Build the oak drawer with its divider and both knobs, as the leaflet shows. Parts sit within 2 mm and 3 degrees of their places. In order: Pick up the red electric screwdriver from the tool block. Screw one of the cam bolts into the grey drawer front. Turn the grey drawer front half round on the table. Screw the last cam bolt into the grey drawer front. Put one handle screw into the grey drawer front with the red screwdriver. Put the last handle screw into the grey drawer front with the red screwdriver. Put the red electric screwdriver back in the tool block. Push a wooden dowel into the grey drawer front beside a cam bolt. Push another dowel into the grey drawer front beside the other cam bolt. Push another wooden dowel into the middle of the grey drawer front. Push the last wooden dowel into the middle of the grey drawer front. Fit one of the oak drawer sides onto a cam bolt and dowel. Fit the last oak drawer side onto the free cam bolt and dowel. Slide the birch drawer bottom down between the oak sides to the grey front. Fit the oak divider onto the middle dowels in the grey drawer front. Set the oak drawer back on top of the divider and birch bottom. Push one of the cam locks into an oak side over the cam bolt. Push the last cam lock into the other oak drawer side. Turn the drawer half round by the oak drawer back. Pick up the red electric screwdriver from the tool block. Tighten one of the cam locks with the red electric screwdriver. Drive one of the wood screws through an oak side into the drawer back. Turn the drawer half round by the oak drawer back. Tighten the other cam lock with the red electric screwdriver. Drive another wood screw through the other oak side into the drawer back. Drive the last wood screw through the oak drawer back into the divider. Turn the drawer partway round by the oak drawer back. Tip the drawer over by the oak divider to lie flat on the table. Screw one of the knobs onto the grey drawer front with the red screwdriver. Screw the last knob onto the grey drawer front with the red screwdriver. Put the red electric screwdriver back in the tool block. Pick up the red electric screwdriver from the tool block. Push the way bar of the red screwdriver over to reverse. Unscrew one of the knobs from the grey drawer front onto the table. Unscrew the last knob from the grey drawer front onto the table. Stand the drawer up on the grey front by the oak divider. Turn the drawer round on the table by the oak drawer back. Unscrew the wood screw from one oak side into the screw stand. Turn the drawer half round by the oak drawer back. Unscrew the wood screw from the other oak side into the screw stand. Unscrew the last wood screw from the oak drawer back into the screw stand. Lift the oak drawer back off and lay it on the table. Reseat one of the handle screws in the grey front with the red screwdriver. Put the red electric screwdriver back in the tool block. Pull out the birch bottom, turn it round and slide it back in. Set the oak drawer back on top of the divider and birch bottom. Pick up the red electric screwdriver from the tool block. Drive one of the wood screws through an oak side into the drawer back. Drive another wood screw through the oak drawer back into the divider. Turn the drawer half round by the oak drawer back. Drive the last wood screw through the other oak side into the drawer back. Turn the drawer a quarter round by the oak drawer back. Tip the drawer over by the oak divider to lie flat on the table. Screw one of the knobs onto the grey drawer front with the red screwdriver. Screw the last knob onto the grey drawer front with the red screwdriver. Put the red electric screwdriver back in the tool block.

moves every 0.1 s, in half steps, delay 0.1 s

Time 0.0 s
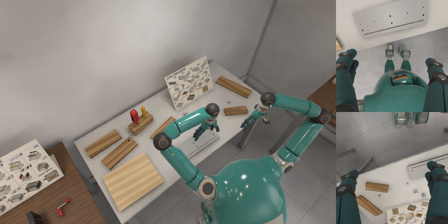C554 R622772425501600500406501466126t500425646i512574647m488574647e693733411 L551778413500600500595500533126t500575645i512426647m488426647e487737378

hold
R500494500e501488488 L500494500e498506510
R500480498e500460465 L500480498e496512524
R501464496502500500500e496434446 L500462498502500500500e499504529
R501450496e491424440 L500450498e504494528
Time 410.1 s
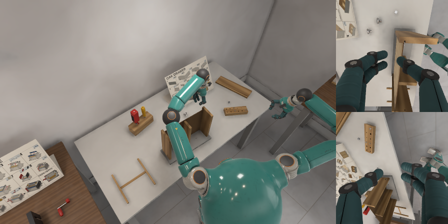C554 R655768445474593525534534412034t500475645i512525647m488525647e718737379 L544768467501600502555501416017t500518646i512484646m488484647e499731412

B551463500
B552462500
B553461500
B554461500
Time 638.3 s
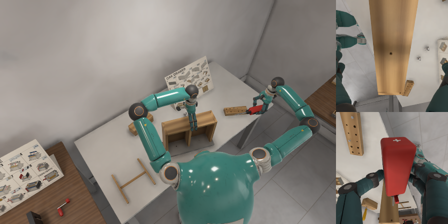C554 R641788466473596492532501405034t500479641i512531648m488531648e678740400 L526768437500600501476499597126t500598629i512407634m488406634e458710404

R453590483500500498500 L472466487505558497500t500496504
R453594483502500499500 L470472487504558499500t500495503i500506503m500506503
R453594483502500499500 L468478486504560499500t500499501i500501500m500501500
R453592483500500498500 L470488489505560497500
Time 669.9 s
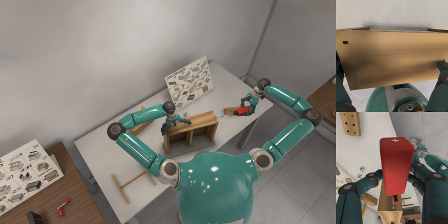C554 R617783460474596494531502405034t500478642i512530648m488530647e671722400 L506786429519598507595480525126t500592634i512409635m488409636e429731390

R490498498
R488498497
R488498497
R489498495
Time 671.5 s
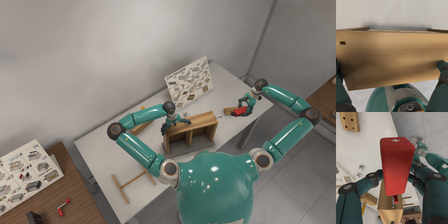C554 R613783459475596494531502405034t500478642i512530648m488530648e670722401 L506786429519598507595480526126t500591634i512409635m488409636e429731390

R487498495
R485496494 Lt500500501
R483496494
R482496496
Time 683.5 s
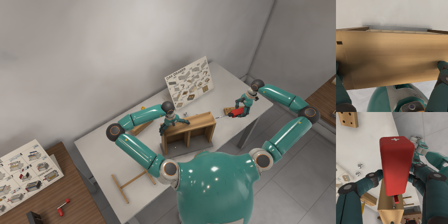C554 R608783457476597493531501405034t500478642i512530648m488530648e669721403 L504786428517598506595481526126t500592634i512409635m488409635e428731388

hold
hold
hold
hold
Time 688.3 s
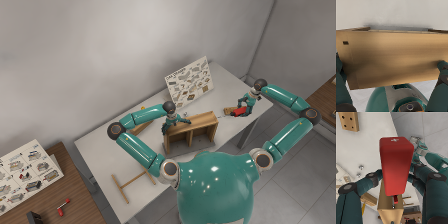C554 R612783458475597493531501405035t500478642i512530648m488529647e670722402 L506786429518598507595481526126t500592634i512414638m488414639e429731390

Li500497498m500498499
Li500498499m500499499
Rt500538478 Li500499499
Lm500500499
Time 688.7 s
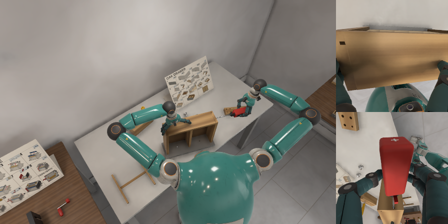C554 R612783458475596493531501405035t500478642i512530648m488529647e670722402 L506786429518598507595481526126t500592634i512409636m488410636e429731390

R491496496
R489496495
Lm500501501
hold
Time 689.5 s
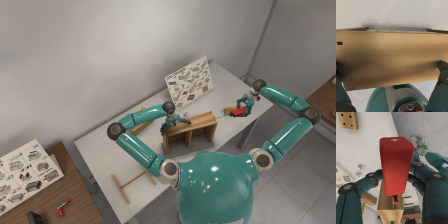C554 R611783458475596493531501405035t500478642i512530648m488529647e670722402 L506786429519598507595480526126t500592634i512407634m488408634e429731390

R482498496 Li500504503
R481496493
R481496493 Lm500506504
R481496495 Li500507504m500508505
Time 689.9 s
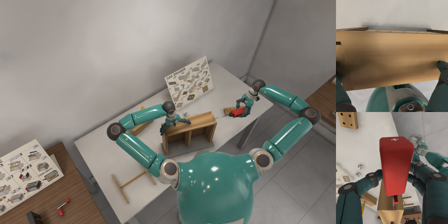C554 R610783457475597493531501405035t500478642i512530648m488529647e669722403 L506786429518598507595481526126t500591634i512406633m488405633e429731389

R481496495 Li500508505m500509505
R481496495 Lt500501500m500510506
R479496493 Li500508505m500510506
R479496493 Li500509506m500510506
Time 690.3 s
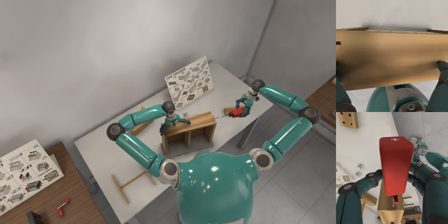C554 R609783457475597493531501405035t500478642i512530648m488529647e669722403 L505786429518598506595481526126t500592634i512406633m488406633e429731389

R479496495 Li500510506
R477496495 Lm500511506
Li500511507m500511507
Lt500499501i500511507m500512507
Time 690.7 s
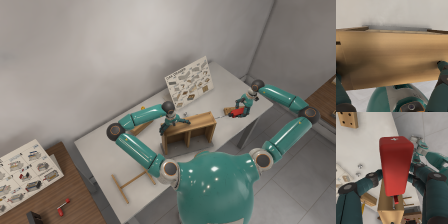C554 R609784457476597493531501405035t500478642i512530648m488530647e669722403 L505786428518598506595481526126t500593634i512406634m488407634e428731389

R477496493 Li500512507
hold
Li500513508m500513508
Lt500499500i500513508m500514508
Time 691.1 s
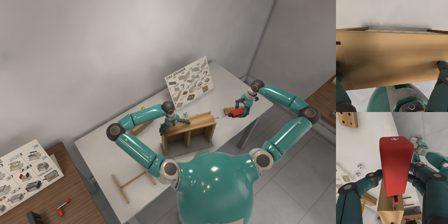C554 R608784457476597493531501405035t500478642i512530648m488529647e669722403 L505786428518598506595481526126t500592635i512407634m488407634e428731389

Li500514508
hold
Li500515509m500515509
Li500515509
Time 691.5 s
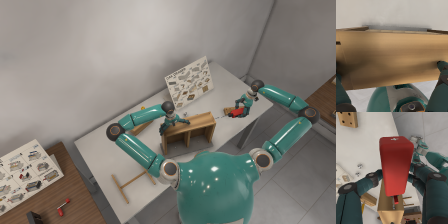C554 R608784457476597493531501405035t500478642i512530648m488529647e669722403 L505786428518598506595481526126t500592634i512407634m488407634e428731389

R479496495 Lm500516509
R477496495 Li500516509
Lm500517510
Li500517510m500517510
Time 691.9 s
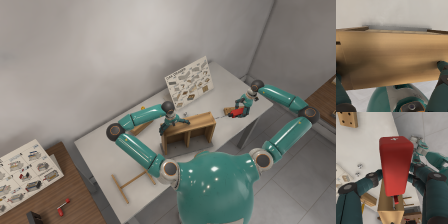C554 R608784457476597493531501405035t500478642i512530648m488530647e669722403 L504786428518598506595481526126t500592634i512407634m488407634e428731389

Li500517510m500518510
Li500518510
Lm500519510
Li500519511m500519511
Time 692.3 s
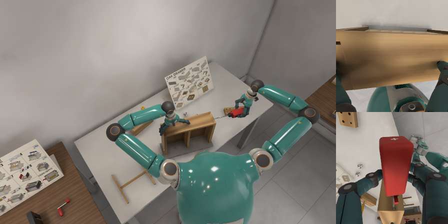C554 R608784457476597493531501405035t500478642i512530648m488530647e669722404 L504786428518598506595481526126t500592634i512407634m488407634e428731389

Lm500519511
Li500519511m500519511
Lm500520511
Li500520511
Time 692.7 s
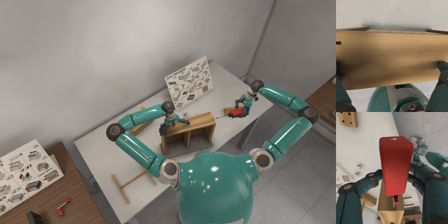C554 R608784457476597493531501405035t500478642i512530648m488530647e669722404 L504786428517598506595481526126t500592634i512407634m488407634e428731389

R477494493 Lm500521511
Li500520510
Lt500500501i500521511
R477496495 Lm500521511
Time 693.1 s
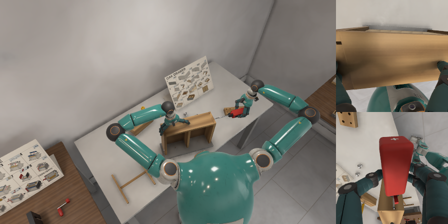C554 R608783457476597493531501405035t500478642i512530648m488530647e669722403 L504786428517598506595482526126t500592634i512408635m488408635e428731389

Li500520510
Lm500521511
Lt500499500
hold
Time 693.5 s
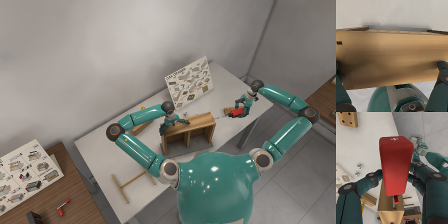C554 R608784457476597493531501405035t500478642i512530648m488530647e669722403 L504786428517598506595482526126t500592635i512409635m488409635e428731388

hold
hold
Li500519510m500521511
hold
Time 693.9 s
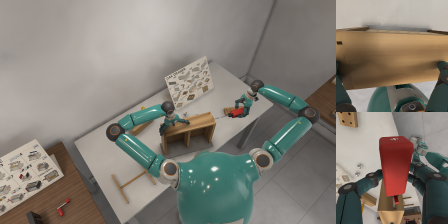C554 R608784457476597493531501405035t500478642i512530648m488530647e669722403 L504786428517598506595482526126t500592634i512410635m488409635e428731388

hold
hold
hold
R479496495
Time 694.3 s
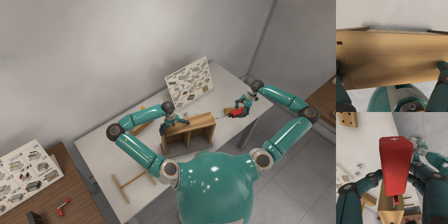C554 R608784457476597493531501405035t500478642i512530648m488530647e669722404 L504786428517598506595482526126t500592634i512410635m488409635e428731388

Li500518510
Lm500521511
hold
hold
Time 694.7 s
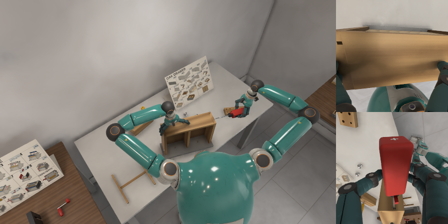C554 R608784457476597493531501405035t500478642i512530648m488530647e669722404 L504786428517598506595482526126t500592634i512409635m488409635e428731388

hold
hold
hold
hold
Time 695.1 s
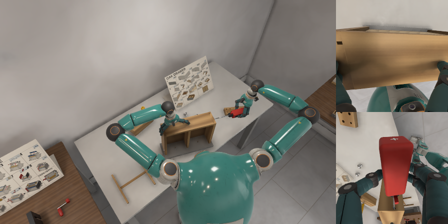C554 R608784457476597493531501405035t500478642i512530648m488530647e669722404 L504786428517598506595482526126t500592634i512409635m488409635e428731388

R477494495 Li500519510
hold
Lm500522511
hold
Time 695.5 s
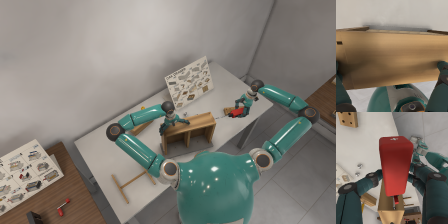C554 R608783457476597493531501405035t500478642i512530648m488530647e669722404 L504786428517598506595482526126t500592634i512409635m488409635e428731388

hold
hold
hold
hold
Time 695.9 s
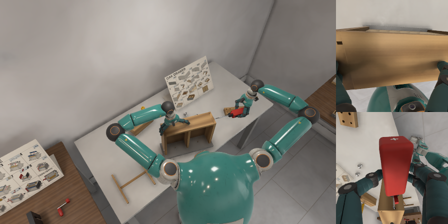C554 R608783457476597493531501405035t500478642i512530648m488530647e669722404 L504786428517598506595482526126t500592634i512409635m488409635e428731388

Lt500500499
hold
hold
R479496493 Lt500500501
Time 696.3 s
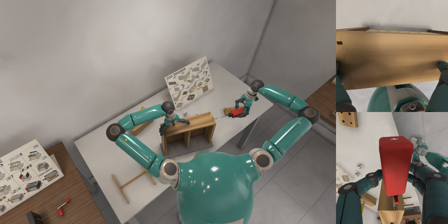C554 R608783457476597493531501405035t500478642i512530648m488530647e669722404 L504786428517598506595482526126t500592634i512409635m488409635e428731388

Li500520510m500521511
hold
hold
Li500519510
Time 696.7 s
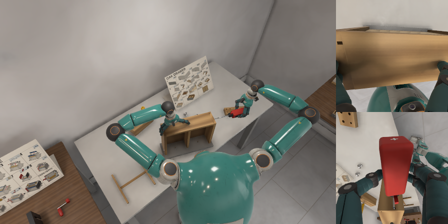C554 R608783457476597493531501405035t500478642i512530648m488530647e669722403 L504786428517598506595482526126t500592635i512410636m488409635e428731389

R477496495
Li500518510
hold
R479496495
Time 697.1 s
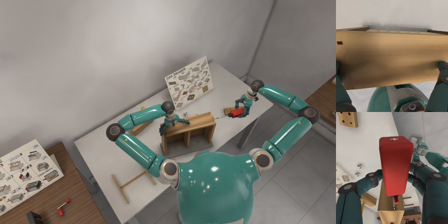C554 R608783457476597493531501405035t500478642i512530648m488530647e669722403 L504786428517598506595482526126t500592635i512409635m488409635e428731388

Lt500500499
Li500519510
R477496495
hold
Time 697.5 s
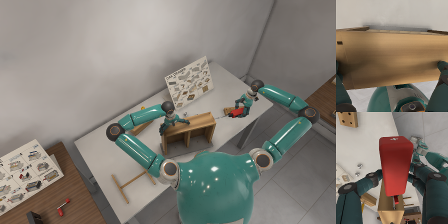C554 R608784457476597493531501405035t500478642i512530648m488530647e669722404 L504786428517598506595482526126t500592634i512409635m488409635e428731389

Lt500500501
hold
hold
hold
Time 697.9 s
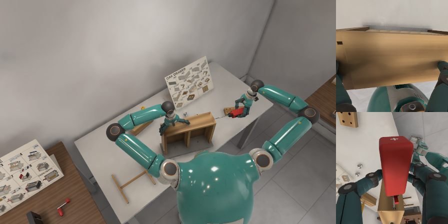C554 R608784457476597493531501405035t500478642i512530648m488530647e669722404 L504786428517598506595482526126t500592634i512409635m488409635e428731389

Lm500520511
hold
hold
hold
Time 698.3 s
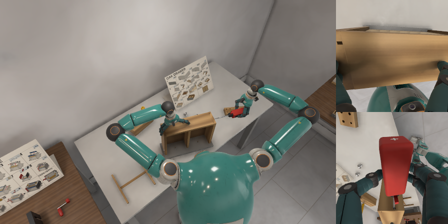C554 R608784457476597493531501405035t500478642i512530648m488530647e669722404 L504786428517598506595482526126t500592635i512409635m488408635e428731388

R479496493
hold
Lm500522511
hold
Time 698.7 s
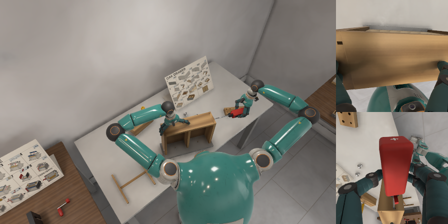C554 R608784457476597493531501405035t500478642i512530648m488530647e669722403 L504786428517598506595482526126t500592635i512409635m488408635e428731389

Lt500499499
Li500519509
R481496495
R490496498
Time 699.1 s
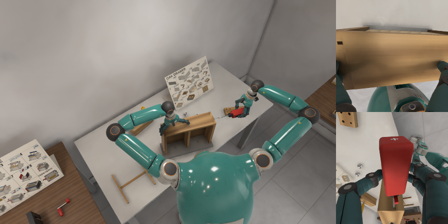C554 R608784457476597493531501405035t500478642i512530648m488530647e669722403 L504786428517598506595482526126t500591634i512410636m488409635e428731389

R504496501 Lt500501501
R523496507
R535498510 Li500514507m500518509
R533500510 Li500509505m500513506
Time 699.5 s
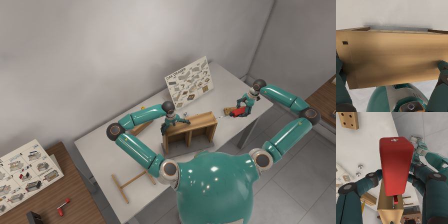C554 R611783458475597493531502405035t500478642i512530647m488529647e670723402 L505785428518598506595481526126t500592634i512417639m488416639e429731389

R525500508 Li500503502m500506503
R512498503 Li500498500m500501501
Lt500499500i500495498m500498499
Li500493497m500496498
